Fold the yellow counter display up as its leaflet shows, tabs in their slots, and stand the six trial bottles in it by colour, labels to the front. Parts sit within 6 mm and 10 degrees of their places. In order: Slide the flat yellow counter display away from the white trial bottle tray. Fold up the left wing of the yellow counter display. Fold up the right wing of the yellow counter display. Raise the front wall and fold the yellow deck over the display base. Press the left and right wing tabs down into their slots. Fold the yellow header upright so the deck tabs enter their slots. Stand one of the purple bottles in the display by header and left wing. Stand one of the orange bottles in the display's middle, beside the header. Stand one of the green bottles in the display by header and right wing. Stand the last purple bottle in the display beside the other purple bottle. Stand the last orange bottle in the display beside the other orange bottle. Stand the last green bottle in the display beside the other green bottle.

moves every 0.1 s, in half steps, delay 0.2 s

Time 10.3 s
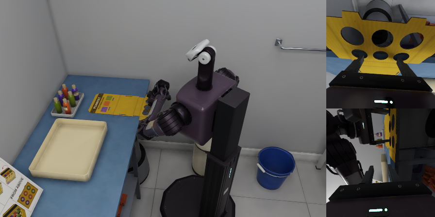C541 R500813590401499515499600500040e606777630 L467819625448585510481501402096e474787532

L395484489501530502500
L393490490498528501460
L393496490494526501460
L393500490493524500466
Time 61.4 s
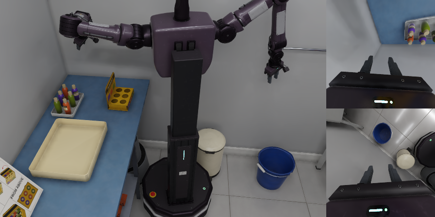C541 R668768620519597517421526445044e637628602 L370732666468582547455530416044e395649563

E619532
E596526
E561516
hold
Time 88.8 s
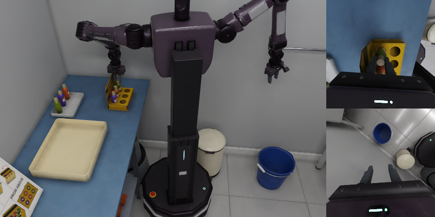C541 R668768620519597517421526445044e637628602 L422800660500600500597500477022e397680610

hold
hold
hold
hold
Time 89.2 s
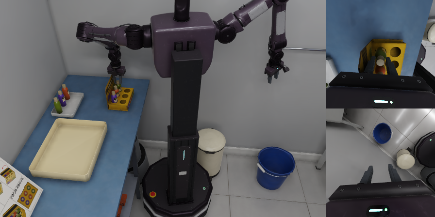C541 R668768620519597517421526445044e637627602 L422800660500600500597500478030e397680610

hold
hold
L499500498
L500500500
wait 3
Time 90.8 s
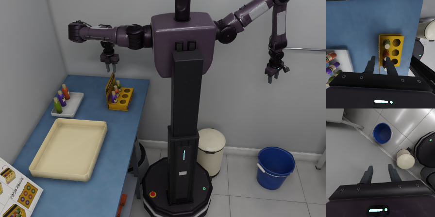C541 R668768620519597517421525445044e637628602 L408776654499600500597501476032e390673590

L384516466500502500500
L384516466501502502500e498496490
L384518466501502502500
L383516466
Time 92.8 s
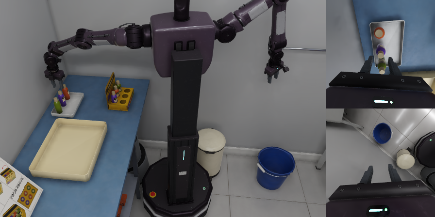C541 R667768620520597517421526445044e637627602 L330789633499600500596501472044e395686603

hold
L501522497
L500544496
L502552495499500498500
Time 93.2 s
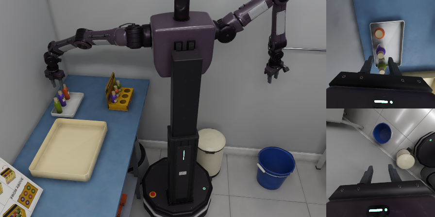C541 R667768620519597517421526445044e637627602 L330790633499600500596501472044e396688604

L502548495
L503530497
hold
hold
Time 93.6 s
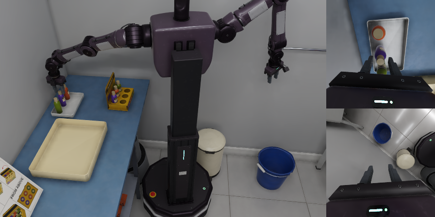C541 R667768621520597517421526445044e637627602 L330800632501600500596499472044e402701607

L501496497500500500466
hold
hold
hold
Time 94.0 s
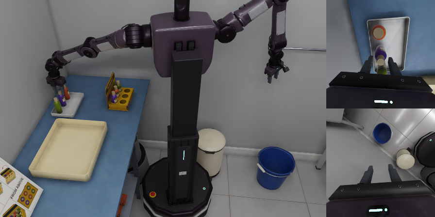C541 R667768620520597517421526445044e637627602 L330800632501600500596499472040e402701606

hold
hold
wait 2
L503456497501502502500e472440495
L505414496501506502500e451392478
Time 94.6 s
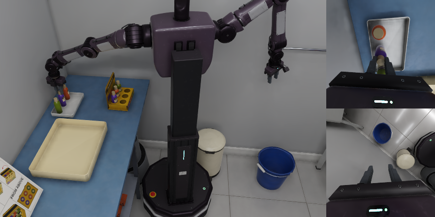C541 R667768620519597517421526445044e637627602 L330800632500600500596499472022e402701606

L526416489499508498500
L553448477498508496500
L569466474499508498500e474450400
L581478471502508499500
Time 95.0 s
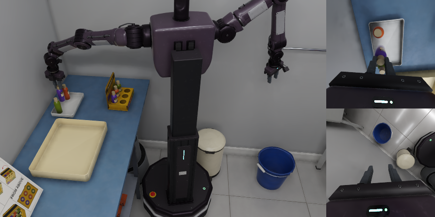C541 R667768621520597517421526445044e637627602 L333787631500600500595500468022e392679594

L592490466502508499500
L602498464499508498500
L610502463499508498500
L614502461500508500500
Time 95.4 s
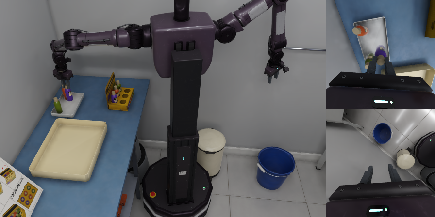C541 R667768620520597517421526445044e637627602 L352783624500600500593500462022e390673572

L615502458500510500500
L613502459501510497500
L613502459501510497500e514488452
L613502464499510498500e512494467
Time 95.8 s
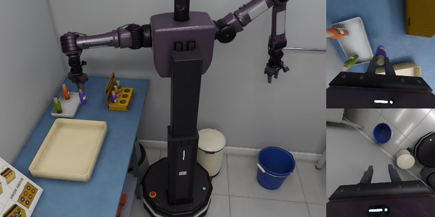C541 R667768620520597517421526445044e637627602 L376784615499600500590501456022e393669557

L615502474499508498500e506498480
L617502479499508498500
L616498486502510499500
L608498507500510500500
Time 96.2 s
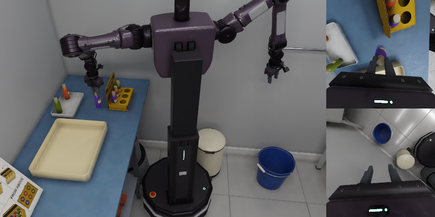C541 R667768620519597517421526445044e637627602 L402785609500600500586500450022e394668552

L593498547499508498500
L577500580499510498500
L560500598500510500500
L542500580500506500500
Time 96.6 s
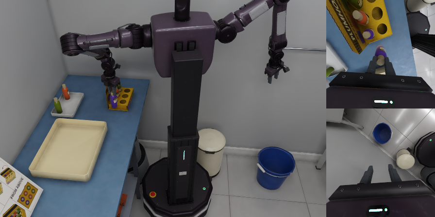C541 R668768620519597517421526445044e637627602 L427785617500600500582500442022e390672568

L519498533
L503496501502502499500
hold
hold
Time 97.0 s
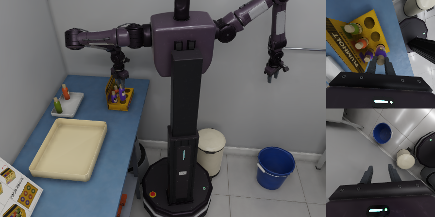C541 R668768621519597517421525445044e637627602 L432785628500600500580500440022e390675581

L498512496
L497526499
L497530499
L499526498
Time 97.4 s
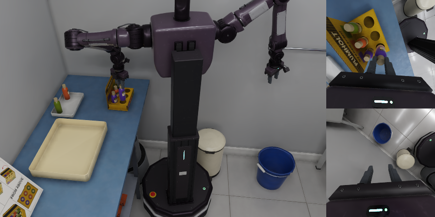C541 R668768620519597517421526445044e637627602 L432787627500600500580500440022e390676582

L498528496
L498528496
L500528496
L499526498
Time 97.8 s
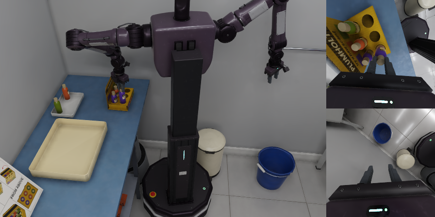C541 R668768620519597517421526445044e637627602 L432793627500600500580500440022e390678585

L500524500
L500518500502500499510
L498510496500500500508
L500502496500500500500
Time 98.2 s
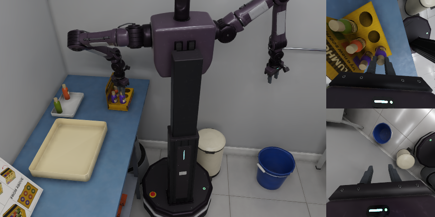C541 R668768621519597517421526445044e637627602 L432799628500600500580500440022e391680588

hold
hold
hold
hold
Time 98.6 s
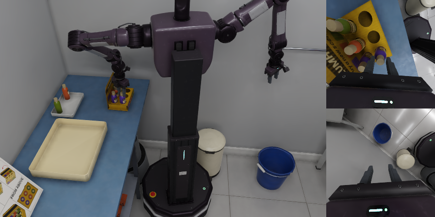C541 R668768620519597517421526445044e637627602 L432800627500600500580500440030e391681588

hold
hold
hold
L497500497
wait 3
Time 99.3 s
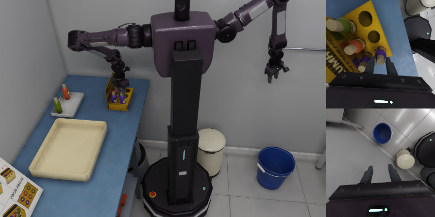C541 R668768620519597517421526445044e637627602 L431800627500600500580500440030e391681588

L499448498
L501396497500496500500
L501378497502482499500
L493384499504468498500
L459414507505462498500
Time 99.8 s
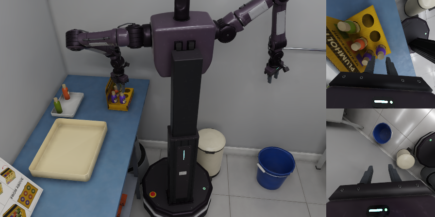C541 R668768621519597517421526445044e637627602 L431786627501600500582500442030e390675578

L424452516505460498514e510490432
L398488521505460498500e509498450
L386514524505460498500e506498473
L384524525505462498500e503498492
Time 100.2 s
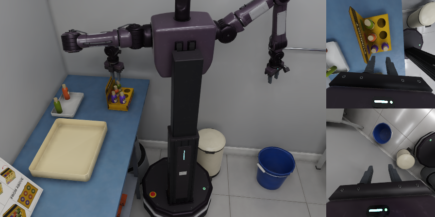C541 R668768620519597517421526445044e637628602 L420770630501600505595500468030e391672564

L384526525506462499500e500500504
L386524524507460501500e497502514
L385522522507460501500e497504523
L387524521507462501500e497506532
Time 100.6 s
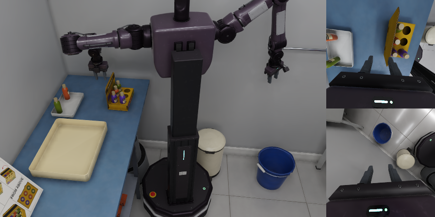C541 R667768621519597517421526445044e637628602 L391776637500599510600500502044e391671564

L386524524505462502500e494508542
L387524526505462502500
L387524526506460504500
L386524524506460504500
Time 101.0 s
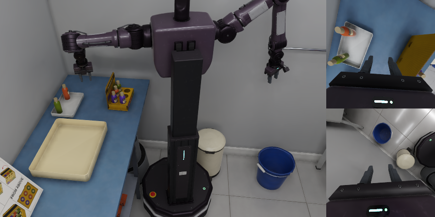C541 R667768620519597517421526445044e637628602 L368781641497599513596499528044e390673573

L388522523506462504500
L394520522507464506500e509524581
L403520518504466505500e520532590
L432512515503476503500
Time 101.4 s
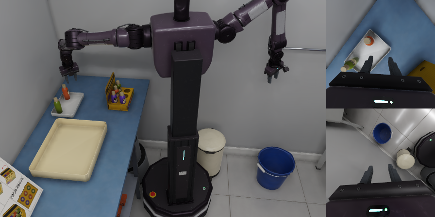C541 R667768620519597517421526445044e637627602 L343787647491598515583499555044e391678590

L475506507502490504500
L497500499
hold
hold
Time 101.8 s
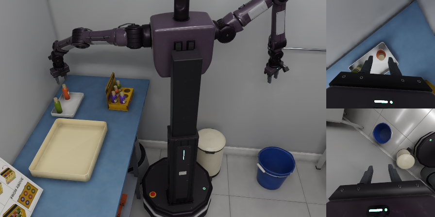C541 R667768621520597517421526445044e637627602 L331790650486598516575500567044e393683598

L502498499500500500500
L501504502
L503524503
L506542504
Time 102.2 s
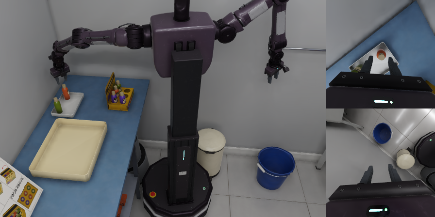C541 R667768620520597517421526445044e637627602 L331789650486598516575500567044e393683599

L504546500
L504538498
L504520498
hold
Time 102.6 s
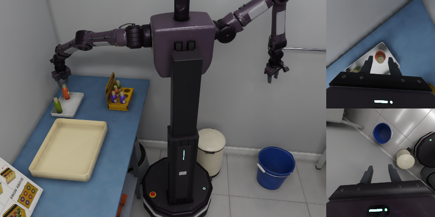C541 R667768621519597517421526445044e637627602 L331798650486598515575500567044e397691604

hold
L501498497500500500466
hold
hold
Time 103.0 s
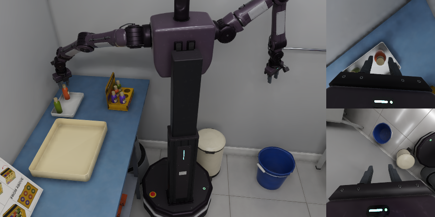C541 R667768620520597517421526445044e637627602 L332800650486598516575500567044e397691604

hold
hold
hold
hold
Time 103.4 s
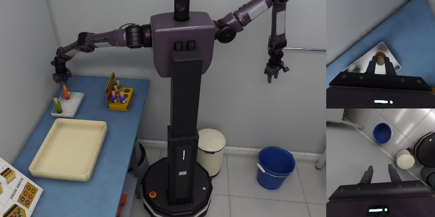C541 R667768620520597517421526445044e637627602 L332800650486598515575500567023e397692604

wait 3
L501496497
hold
hold
L504488498
L504442500500508500500
L512402503500516500500
L547414518500520500500
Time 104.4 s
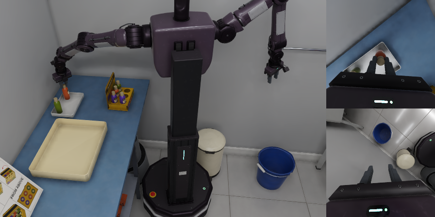C541 R667768621520597517421526445044e637627602 L332798650487598515575500566022e395687601

L587448538500522500500
L606476552500522500500
L612492556499520498500
L612500556501520497500
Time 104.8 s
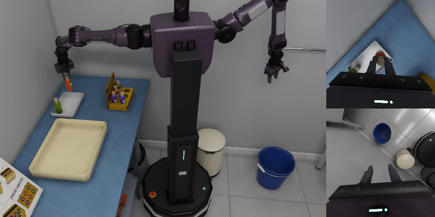C541 R667768620520597517421526445044e637627602 L344783657488598517585501553022e391676592

L612500556502520499500e503492521
L610498552500520500500
L610498552500520500500
L612500551500520500500
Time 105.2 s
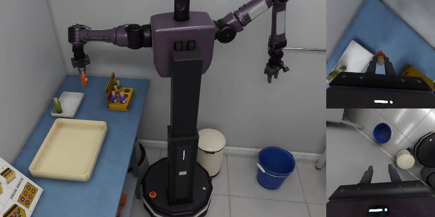C541 R667768621520597517421526445044e637627602 L369783670492598519592500540022e392675596

L612500551502520499500
L612500547501520497500
L615500537499520498500
L618500516500520500500e517502538
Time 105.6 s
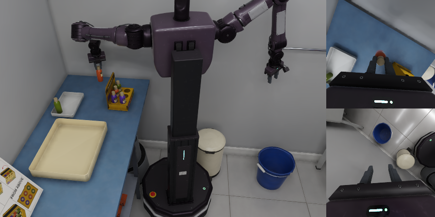C541 R668768621519597517421526445044e637627602 L397783683495598520597500523022e394676605

L620502495500520500500e514496533
L620502480502520499500
L614502467502520499500
L586502436500520500500
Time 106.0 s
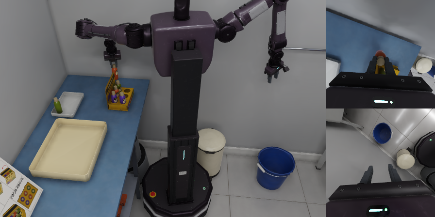C541 R668768620519597517421525445044e637628602 L421784684498598520600500509022e397676612

L552502405499520498500
L519500385499520498500
L496500377500520500500
L483500381499520498500
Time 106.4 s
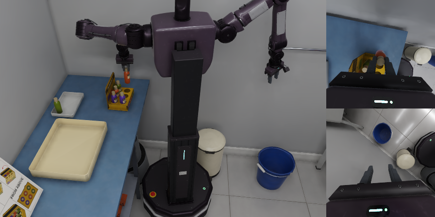C541 R668768621519597517421525445044e637627602 L438784665501598521600500492022e394677602

L479500391499518498500
L488498438500512500500
L497500479
hold
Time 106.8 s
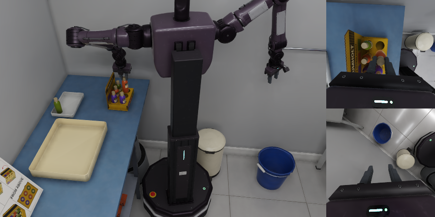C541 R667768620519597517421526445044e637627602 L434784644504598520598500480022e390675581

hold
hold
hold
L498498495
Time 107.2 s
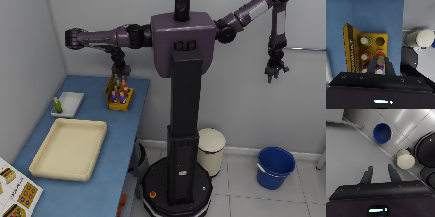C541 R668768621519597517421525445044e637628602 L435785644504598520598500479022e390675582

L496498495
hold
hold
hold
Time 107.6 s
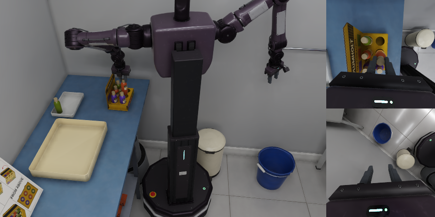C541 R668768620519597517421526445044e637627602 L434784643504598520598500479022e390675581

hold
L498512496
L498524496
L499528498
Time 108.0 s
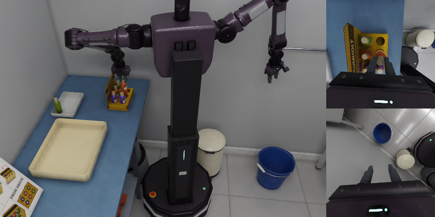C541 R668768620519597517421526445044e637627602 L434786643504598520598500479022e390675582

L499528498
L499528498
L501528497
L499528498
